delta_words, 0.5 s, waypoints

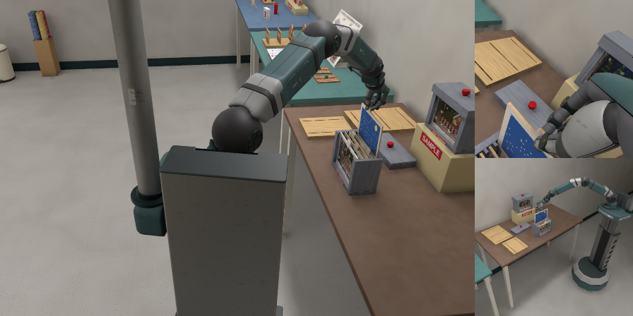R 490 679 1397, -16 96 23, 89 4 45, 0, tips 18 39 125, 19 53 123, 3 48 119. Base. Camera 974, 0 54 84, 100 0 0

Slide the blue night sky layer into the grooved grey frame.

R right 2 down 72 near 2 tipaway 1 cw 1 tipright 1t501520492i500488494m502493495 B500500500
